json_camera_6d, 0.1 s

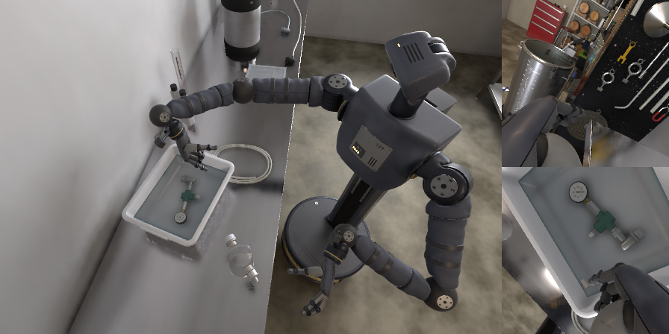R -150 -30 1020, 92 30 24, -38 64 67, 72, tips 15 -12 123, 15 106 124, 6 44 80, -10 40 72, -22 38 64. L 140 371 848, -89 42 20, -26 -81 53, 96, tips 15 12 123, 21 -106 124, 4 -106 125, -13 -107 122, -28 -104 102. Camera 1945, 1 -55 -83
{"right": {"position": [-0.150, -0.030, 1.020], "rotation": [-0.045, 0.713, -0.700, -0.381, 0.635, 0.672], "gripper": 0.072, "thumb": [0.015, -0.012, 0.123], "index": [0.015, 0.106, 0.124], "middle": [0.006, 0.044, 0.080], "ring": [-0.010, 0.040, 0.072], "little": [-0.022, 0.038, 0.064]}, "left": {"position": [0.140, 0.371, 0.848], "rotation": [-0.385, -0.419, -0.822, -0.256, -0.808, 0.531], "gripper": 0.096, "thumb": [0.015, 0.012, 0.123], "index": [0.021, -0.106, 0.124], "middle": [0.004, -0.106, 0.125], "ring": [-0.013, -0.107, 0.122], "little": [-0.028, -0.104, 0.102]}}

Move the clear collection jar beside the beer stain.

{"right": {"position": [-0.150, -0.030, 1.020], "rotation": [-0.045, 0.713, -0.700, -0.381, 0.635, 0.672], "gripper": 0.071, "thumb": [0.015, -0.012, 0.123], "index": [0.015, 0.106, 0.124], "middle": [0.006, 0.043, 0.075], "ring": [-0.010, 0.040, 0.067], "little": [-0.021, 0.039, 0.059]}, "left": {"position": [0.140, 0.371, 0.848], "rotation": [-0.385, -0.419, -0.822, -0.256, -0.808, 0.531], "gripper": 0.096, "thumb": [0.015, 0.012, 0.123], "index": [0.021, -0.106, 0.124], "middle": [0.004, -0.106, 0.125], "ring": [-0.013, -0.107, 0.122], "little": [-0.028, -0.104, 0.102]}}
